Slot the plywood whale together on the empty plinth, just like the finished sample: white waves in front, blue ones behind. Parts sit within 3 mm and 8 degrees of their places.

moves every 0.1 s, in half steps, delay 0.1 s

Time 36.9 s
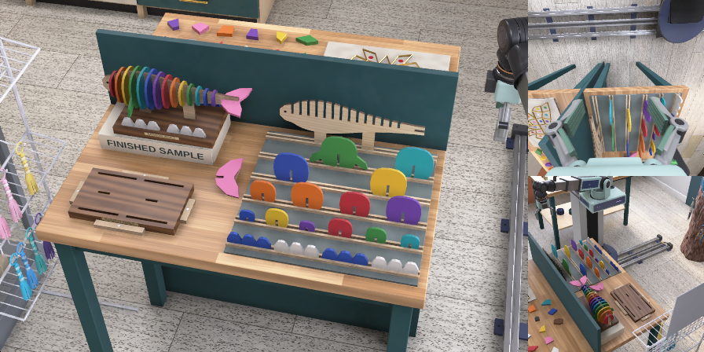C545 R617792574500600500475500403096e620743550

hold
R490502498501500502500
R474504496500500506460
R449508491502500509460
R425512487501500511460
R400518481503500511500
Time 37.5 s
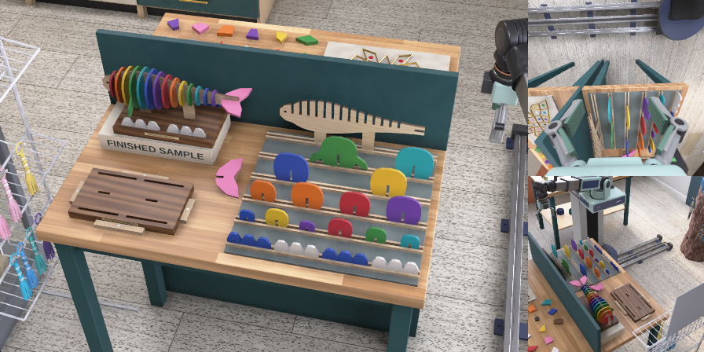C545 R614793573498600500475500403096e619743549

R380522476503500511460
R368524475503500511465
R362524473503500511500
R362524473503500511500
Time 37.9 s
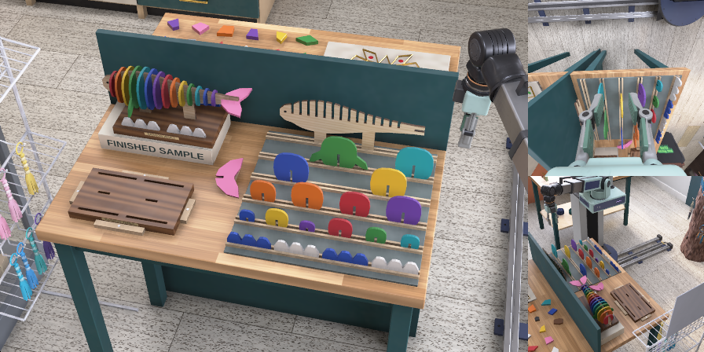C545 R596796570492600502475500403032e606746545

R362524473503500511500
R362524473503500513500
R362524475503500513500
R362524473501500513500
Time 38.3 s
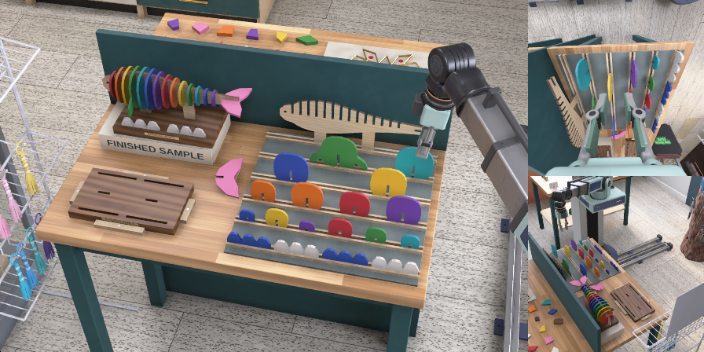C545 R573800566486599504475500403026e590750541

R362524473501500511500
R362524473503500511500
R362524473503500511500
R362524473503500513500
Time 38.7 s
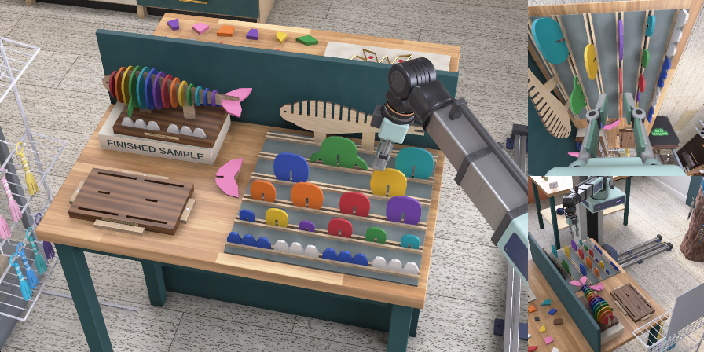C545 R553804562481598505475500403026e573754537

R362524473503500513500
R362524473503500513500
R362524473503500511500
R362524473503500511500
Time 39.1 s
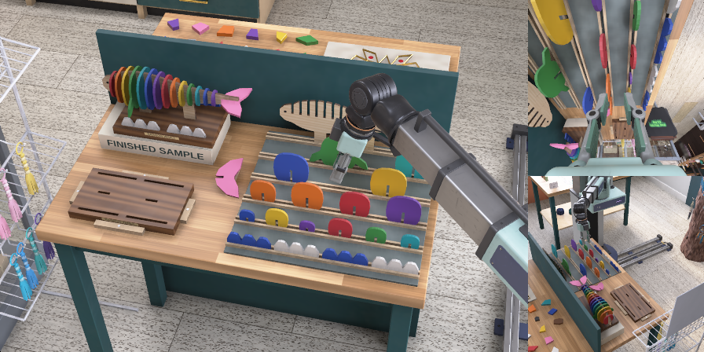C545 R528808557473596507475500403026e557758533

R362524473503500511500
R362524473503500513500
R362528473501500513500
R376536477501500513500
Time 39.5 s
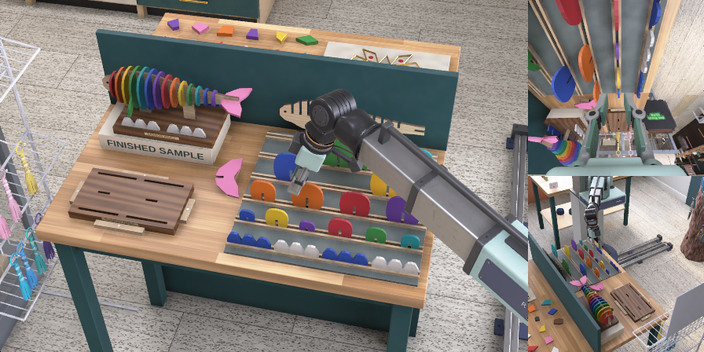C545 R505812553468594509475501403026e539762529

R396542480503500511500
R427546486504500509500
R459544492
R482536498
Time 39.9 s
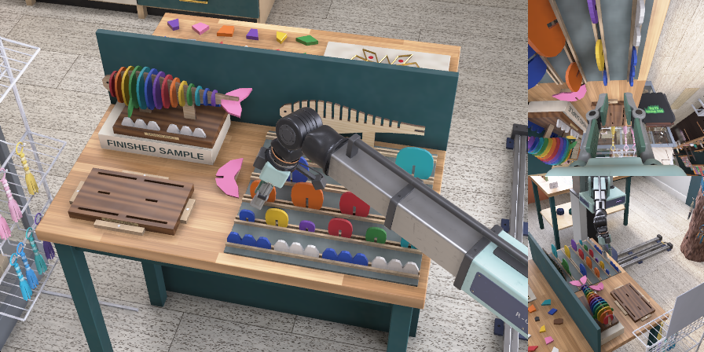C545 R488818550463592510475500403026e526769526

R496526501500500502500
hold
R500504500
hold
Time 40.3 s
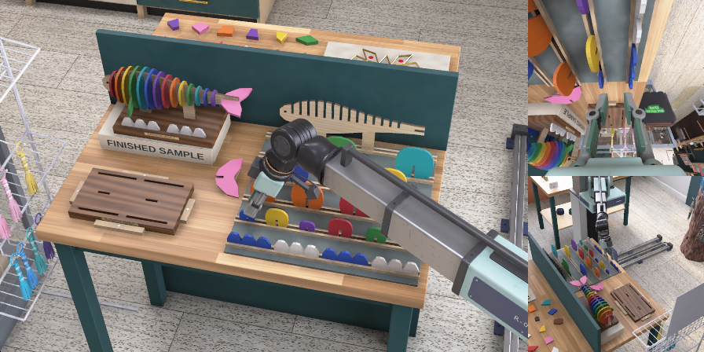C545 R484823549461591511475500403026e524773526

hold
R497510489
R494522476
R489538460
R487550453
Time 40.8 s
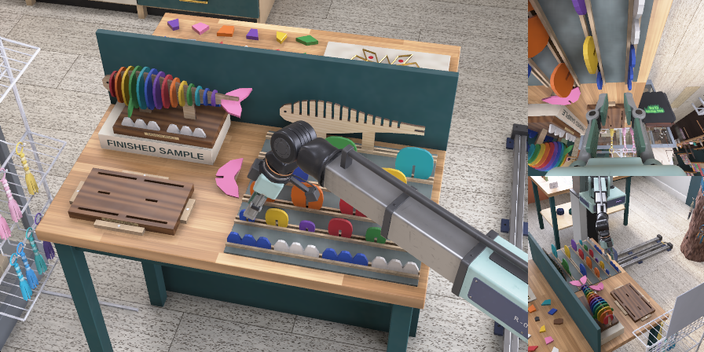C545 R484824548460591510475500403026e524775524

R488560460
R492564475
R497556489
R499542496
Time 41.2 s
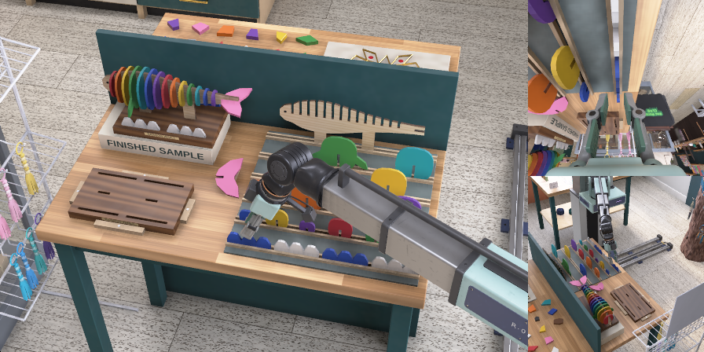C545 R482834541461591511475500403026e523782519

R499524498
hold
hold
R500500500500500500474
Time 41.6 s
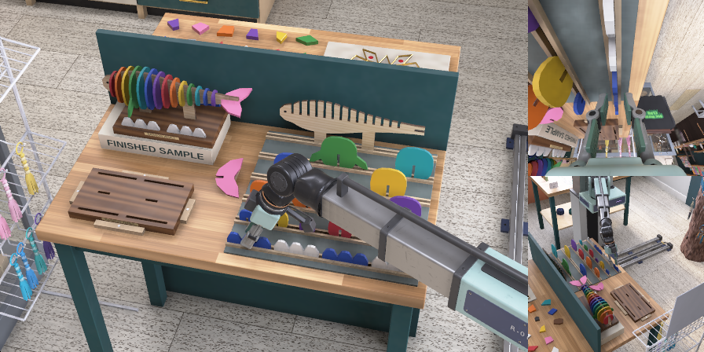C545 R481839541460591510475500403026e523787518

hold
hold
hold
hold
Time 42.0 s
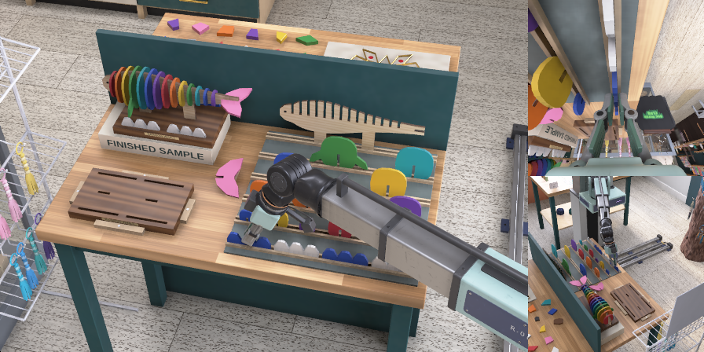C545 R481839541460591510475500403005e523787518

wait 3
R500484500
R494468499
R470454496
R440454493
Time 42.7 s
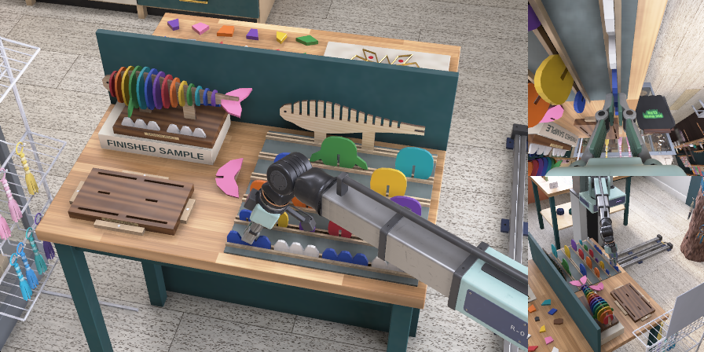C545 R481838541460591510475500403005e523785518

R405464490500500502500
R383476489
R370486485
R363492486501500502500
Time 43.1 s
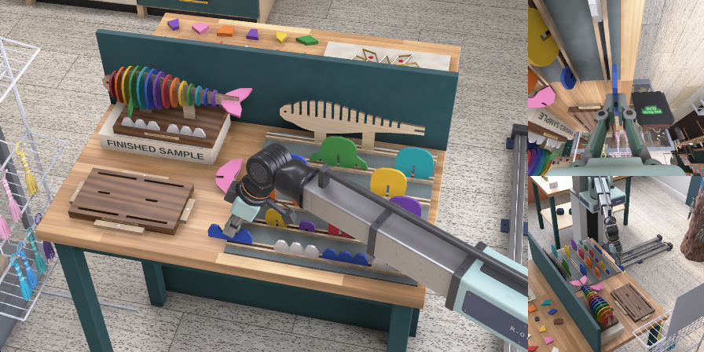C545 R469831539460591510475500403005e511780518

R364494484
R368494485501500504500
R378494485
R398494488
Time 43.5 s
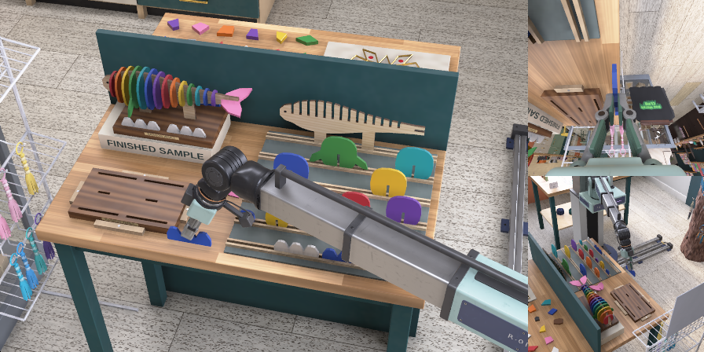C545 R449830537460591511475500403005e490779517

R434496492
R466498496
hold
hold
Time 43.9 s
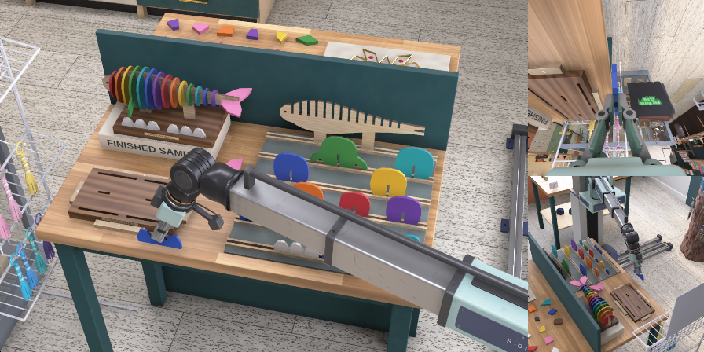C545 R433829535458590511475500403005e478778516

hold
hold
R502490500e502490500
R500474500e502474500
R500454500e502454499
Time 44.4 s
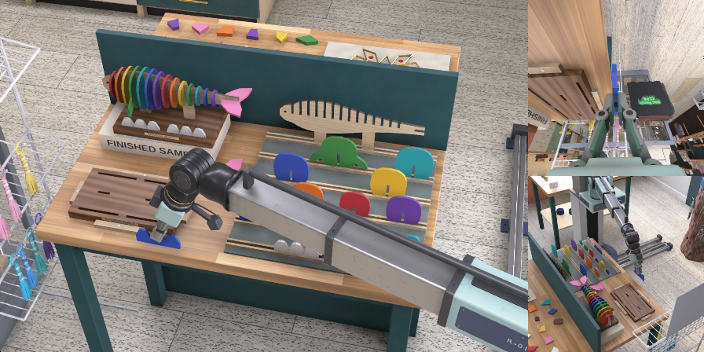C545 R433828535458590511475500403005e478778516

R500440500e500442500
R500444500e500444498
R500446500e502446500
R500452500e500452500
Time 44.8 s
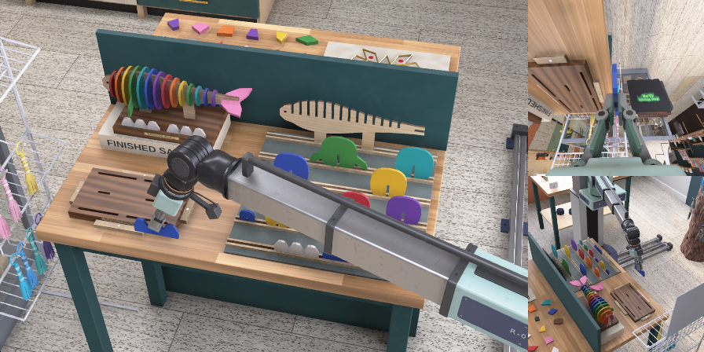C545 R433820535458590511475500403005e478770516

R500464500e502462500
hold
hold
hold
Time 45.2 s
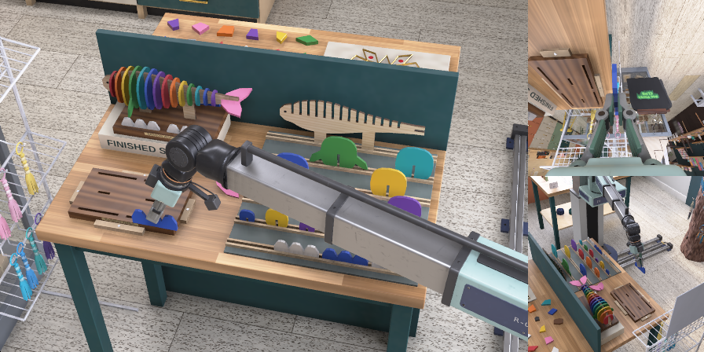C545 R433814535458590511475500403005e478763516

hold
R500498500
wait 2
B500494500
B500484500
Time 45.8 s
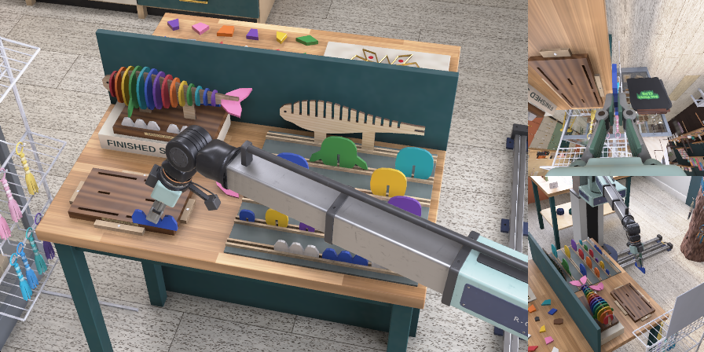C545 R433814535458590511475500403005e478763516

B500470500
B500458500
B500447500
B500439500
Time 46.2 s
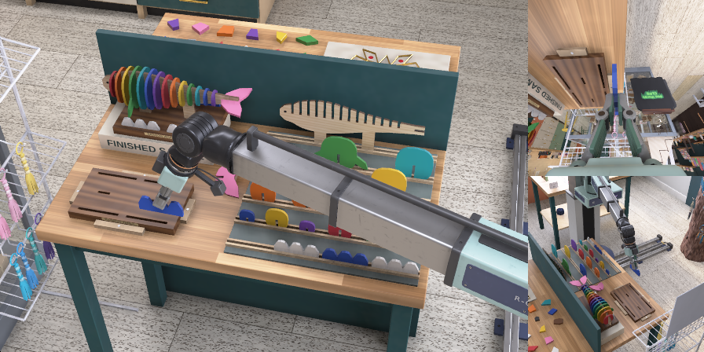C545 R435814545458590511475500403005e480763526

B500434500
B500432500
B500433500
B499436500
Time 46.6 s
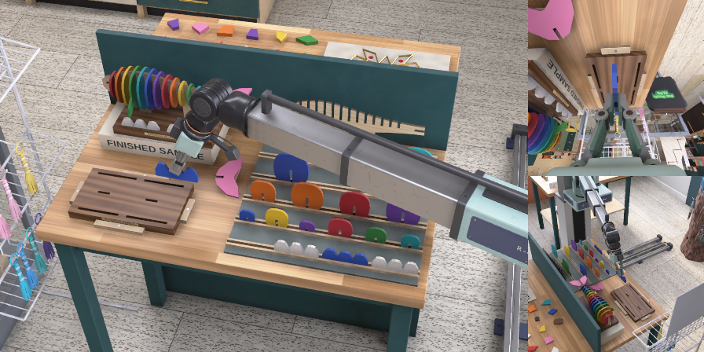C545 R442814571458590511475500403005e487763551

B499442500
B500450500
B501460500
B500472500
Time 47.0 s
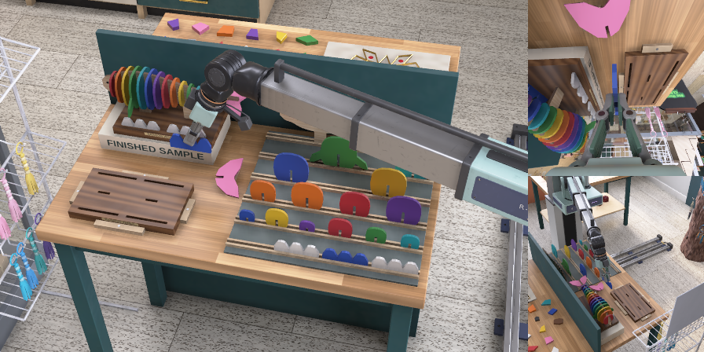C545 R449814597458590511475500403005e493763575

B500486500
hold
hold
hold
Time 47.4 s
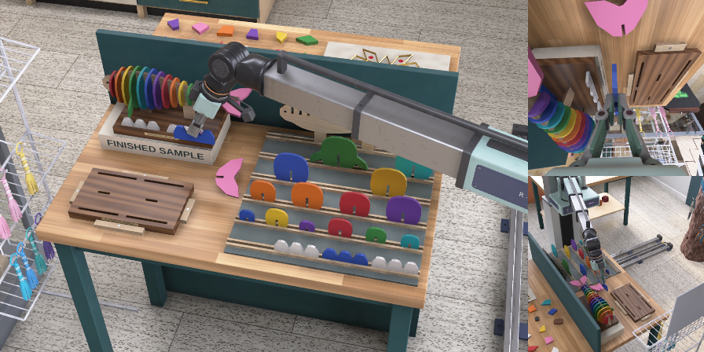C545 R450814602458590511475500403005e495763583

hold
hold
hold
R498500500
R484504498
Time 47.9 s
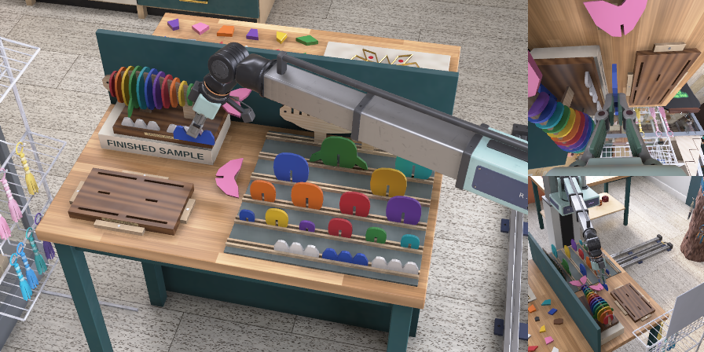C545 R450814602458590511475500403005e495763582

R468508496
R439516495501500502500
R417522493
R397526490
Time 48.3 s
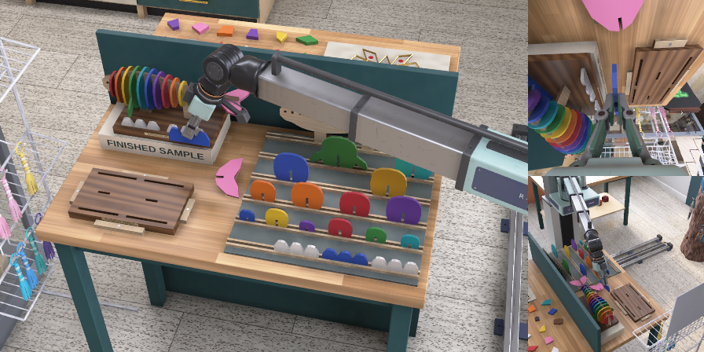C545 R446815601458590511475500403005e491764582

R388528488
R382530486500500502500
R382530486
R382532486
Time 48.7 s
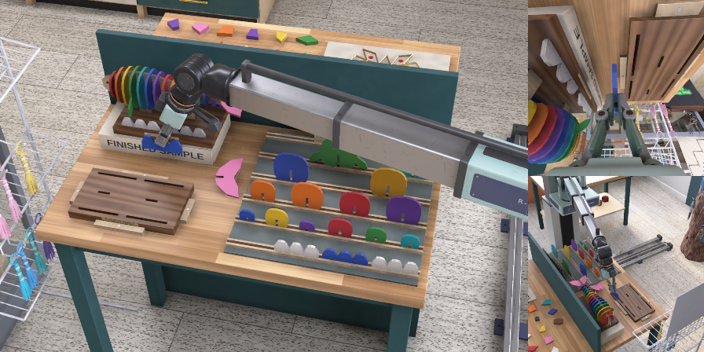C545 R428819600457590511475500403005e474769581

R386534487501500502500
R397540490
R412546490501500504500
R441546495
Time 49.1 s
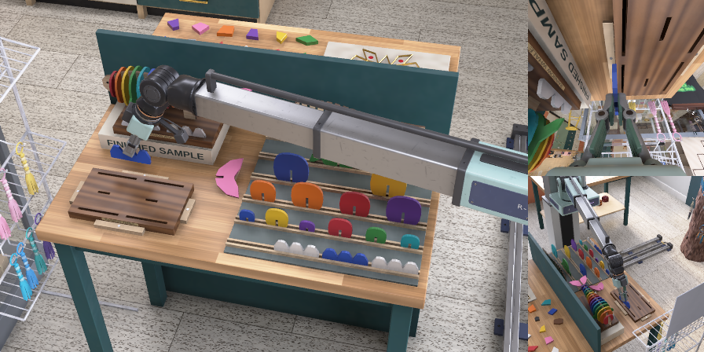C545 R409825598456589511475500403005e456774580

R468542496
R488532499
R499520498
hold
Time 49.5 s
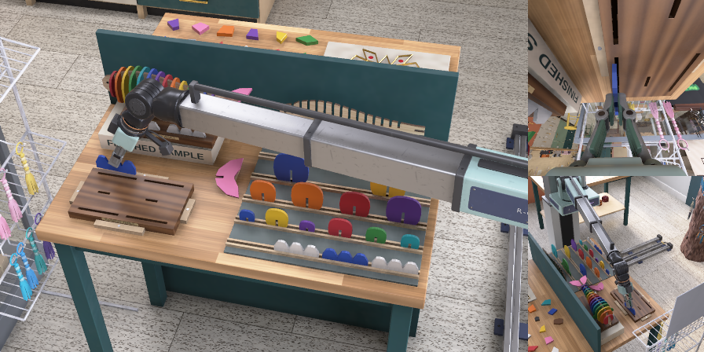C545 R401832597455589512475500403005e449781580

hold
R500500500
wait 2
R500502500
R499506498
R499510496
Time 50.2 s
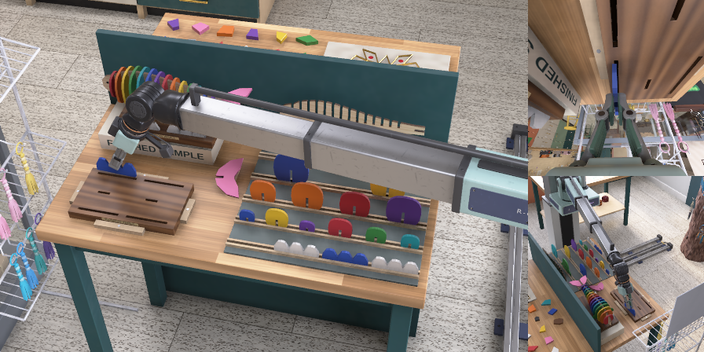C545 R401834597455589511475500403005e450782580

R499512496
R500512498
R502510499
R502508499
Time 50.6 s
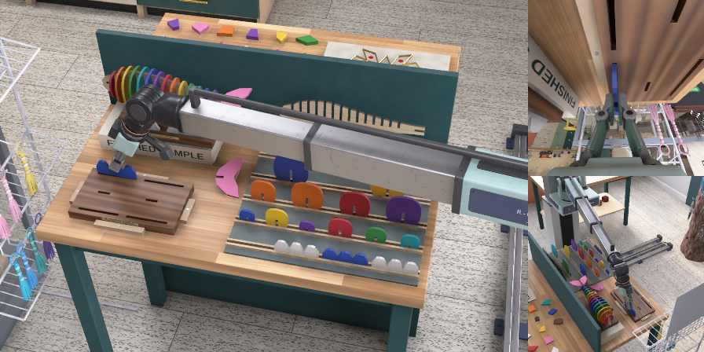C545 R401835596455589512475500403005e449783579

R502512499
R502514500499500498500
R500516500499500496500
R500518500498500493500
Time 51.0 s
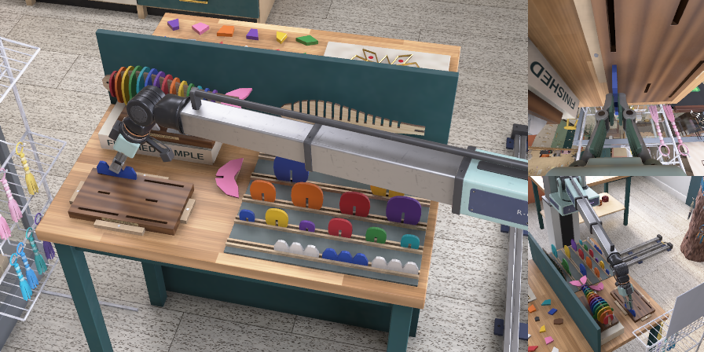C545 R401836596455588512475500403005e450784579

R500520500498500491500
R500518500498500491500
R500518502498500491500
R500516500
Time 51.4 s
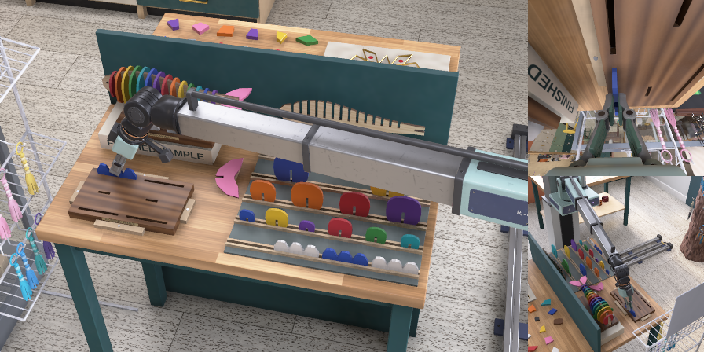C545 R401838596457590511475500403005e448785579

R500516500499500496500
hold
hold
hold
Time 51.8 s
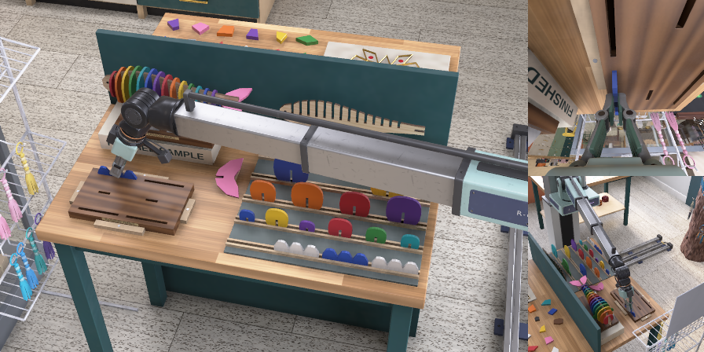C545 R401840596460591510475500403005e446786580

R500500500500500500500
hold
hold
hold
R500500500500500500520
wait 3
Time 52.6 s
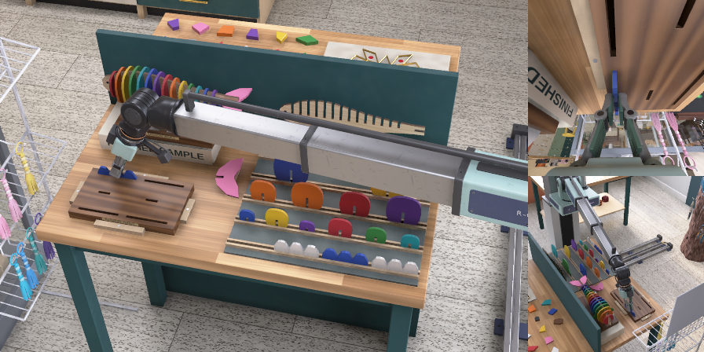C545 R401840596460591510475500403007e446786580

hold
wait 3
R500488500
R502474499500500498500
R517450492499500496500
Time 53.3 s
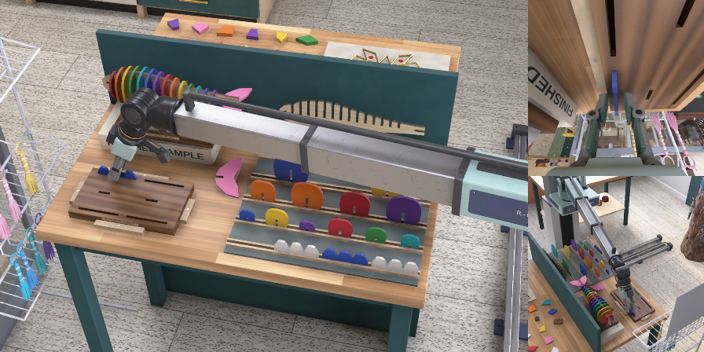C545 R401839596460591510475500403026e446786580

R534438480498500493500
R563442462498500491500
R590456445497500489500
R612476433497500489500
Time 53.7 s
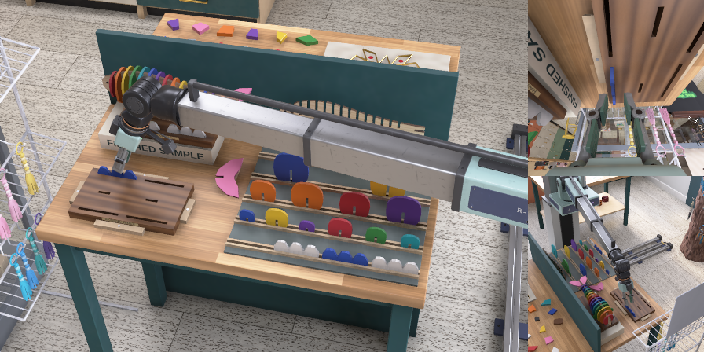C545 R405831594463592510475500403026e449777578

R619486429497500489500
R621490430498500491500
R621492430499500489500
R621494430497500489500
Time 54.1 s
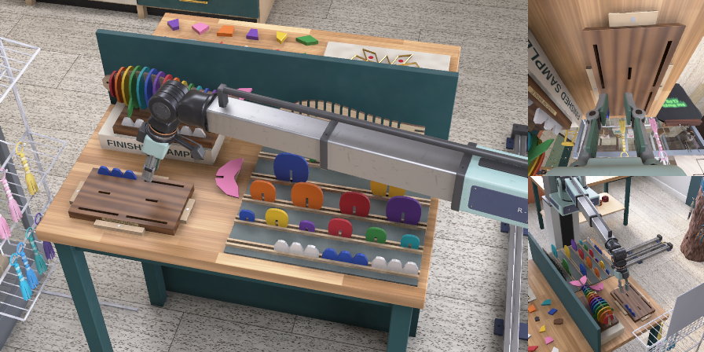C545 R426827581469595508475500403026e465773567

R622494428497500489500
R620494427497500489500
R620494427497500489500
R620494427497500489500
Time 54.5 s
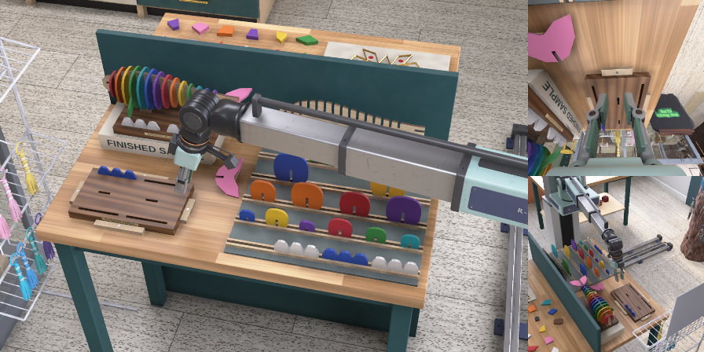C545 R446826569475597507475500403026e482771557

R621494430497500489500
R621494430497500489500
R621494430497500489500
R620494427497500489500
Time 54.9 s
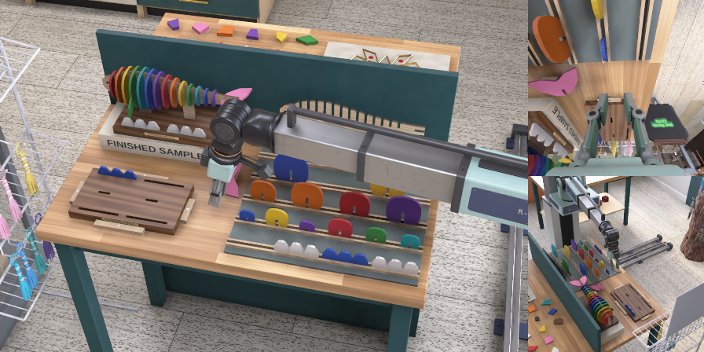C545 R464825559480598505475500403026e498769546

R620494427497500489500
R622492428499500489500
R621492430499500489500
R621492430497500489500
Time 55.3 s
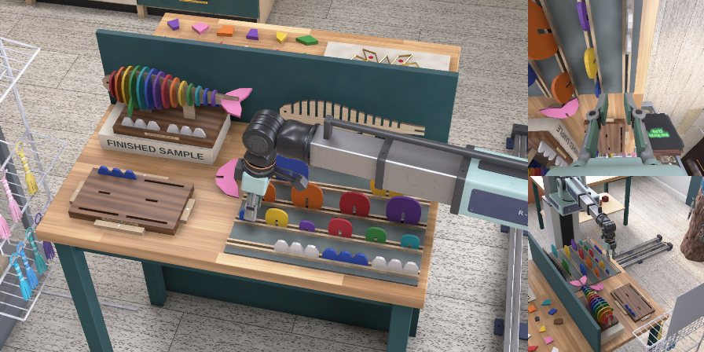C545 R484824547485599504475500403026e515768536

R621494430497500489500
R620494427497500489500
R620494427497500489500
R622496428497500489500
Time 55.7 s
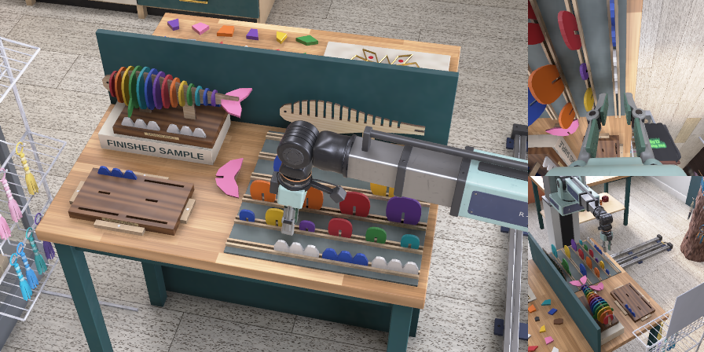C545 R503823535491600503475500403026e532767525

R619500431497500489500
R607512436496498491500
R588524448496498491500
R556534465498500493500
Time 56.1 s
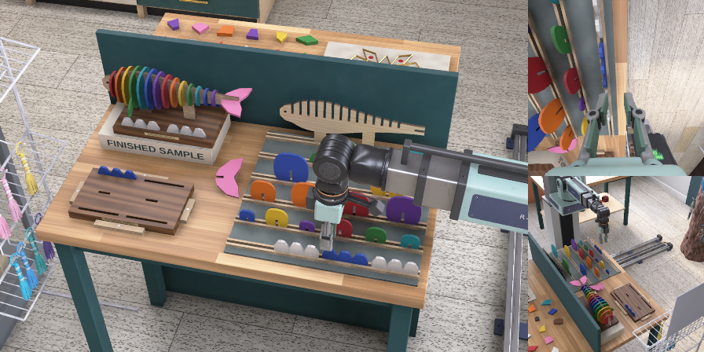C545 R523823523497600501475500403026e548766515

R529536483
R510528492
R502520499
hold
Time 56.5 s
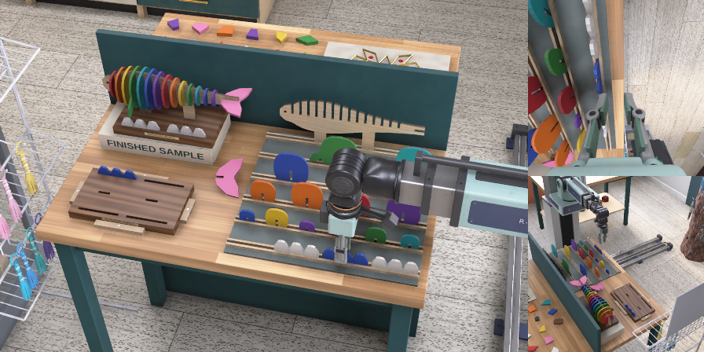C545 R530828519500600500475500403026e554771512

hold
hold
hold
R505506514
R507512529
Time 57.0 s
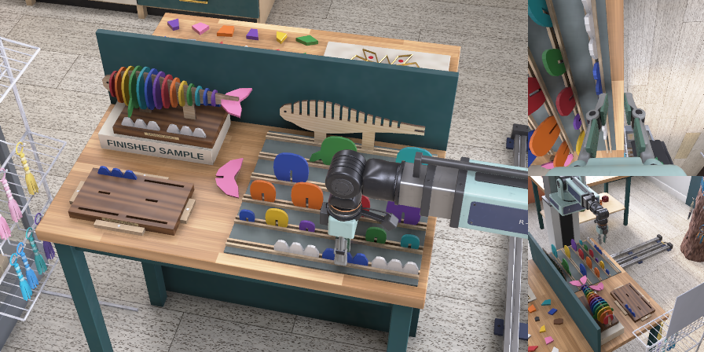C545 R530829519500600500475500403026e554772512

R511518544
R512524549
R509538537
R506548524
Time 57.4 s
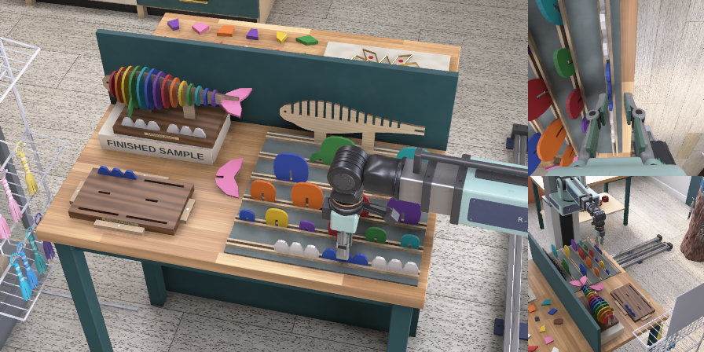C545 R532832525500600500475500403026e555774516

R501546511
R501536504
R500522500
hold
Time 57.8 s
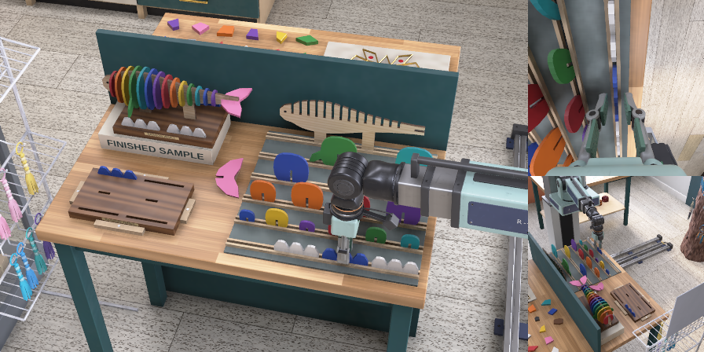C545 R532839528500600500475500403026e556780519

hold
R500500500500500500474
hold
hold
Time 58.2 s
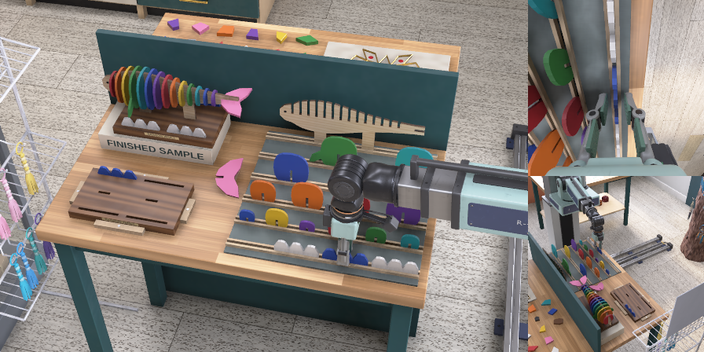C545 R532840527500600500475500403026e556781519

hold
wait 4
R500484500
R500466500
R495438505
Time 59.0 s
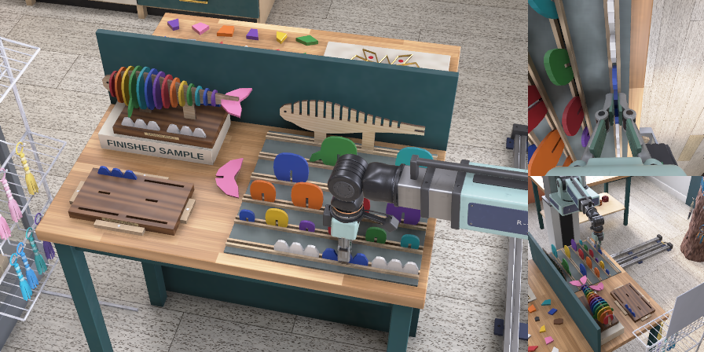C545 R532840527500600500475500403005e556780519

R483418510
R456410526
R430416540
R405434556501500502500
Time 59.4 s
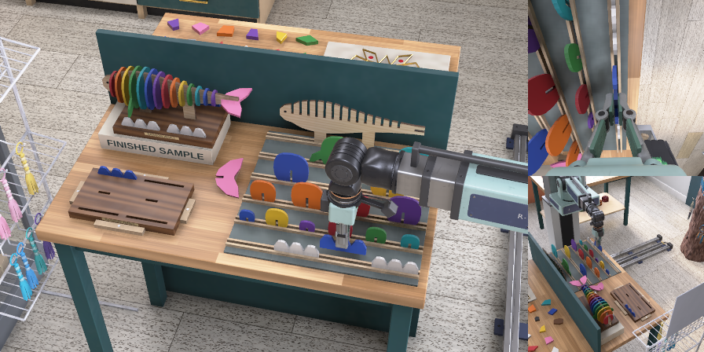C545 R530828529500600500475500403005e554771520

R391452565
R386472568
R381484569
R379494570
